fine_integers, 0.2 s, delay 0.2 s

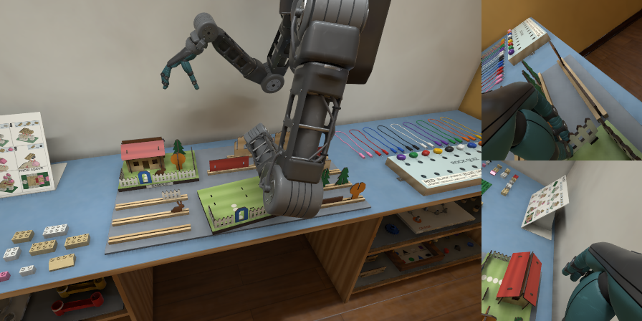R 459 -160 356, 0 0 -100, 100 0 0, 96, tips 15 -12 123, 21 106 124, 4 106 125, -13 107 122. L 58 40 75, 0 6 -100, 96 29 2, 0, tips 16 -41 124, 21 -56 125, 3 -53 123, -10 -40 67. Base. Camera 149 807 705, 7 -82 -57, -100 -9 0
45852,-15999,35631,-22215,-22211,5,9600,1494,-1203,12306,2112,10565,12424,394,10633,12532,-1255,10668,12163,5817,3952,7522,-18550,-24939,-696,0,1604,-4066,12436,2102,-5618,12541,333,-5263,12316,-1004,-4028,6655,0,0,0

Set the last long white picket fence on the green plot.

45859,-16011,35641,-22214,-22207,1,9600,1492,-1200,12307,2112,10562,12425,393,10631,12533,-1256,10666,12164,5861,3957,7251,-18918,-24415,-845,0,1563,-5374,11936,2067,-4962,12321,412,-4692,12049,-984,-4003,6621,-15,-6,1
